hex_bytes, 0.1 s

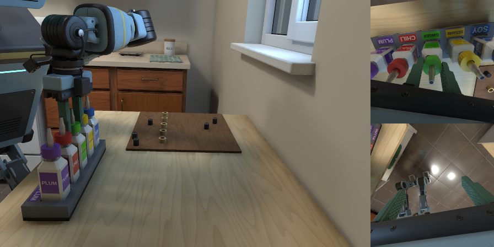R -540 112 454, 0 100 0, -60 0 -80, 110. L -257 232 646, -1 100 0, 29 1 96, 33. Base. Camera 1153, 1 32 95, 100 -4 0

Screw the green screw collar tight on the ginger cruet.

8008008008008008000008008008007FD805AD5D43800800800
